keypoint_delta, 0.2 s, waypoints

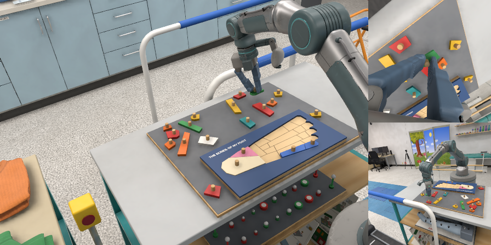R 203 643 1076, 22 97 -7, 92 -23 -32, 11. Base. Camera 1508, -6 58 81, 99 11 0

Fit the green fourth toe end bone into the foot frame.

R513485484501499491486501481 B500501500
